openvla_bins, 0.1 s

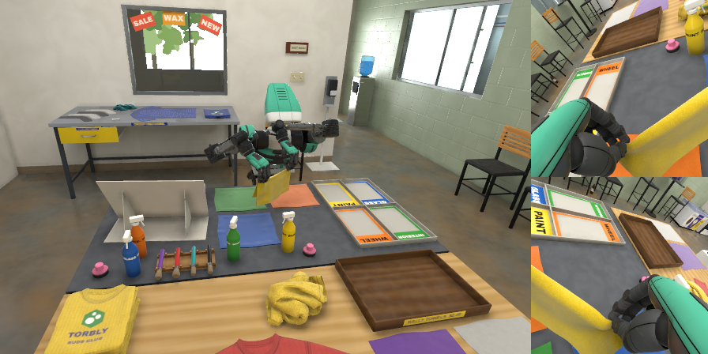R -12 9 1456, 6 87 48, 84 22 -50, 0, tips 16 50 120, 23 58 126, 4 57 125, -12 50 119, -28 52 109. L 112 -50 1604, -10 95 31, -73 -28 62, 0, tips 14 -49 121, 22 -58 126, 4 -59 125, -12 -50 119, -28 -53 109. Base. Camera 806, 4 -91 -41

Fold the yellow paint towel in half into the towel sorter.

128 128 128 128 128 128 1 128 128 128 128 128 128 128 128 128 128 128 128 128 128 128 128 128 128 128 128 128 0 128 128 128 128 128 128 128 128 128 128 128 128 128 128 128 126 123 135
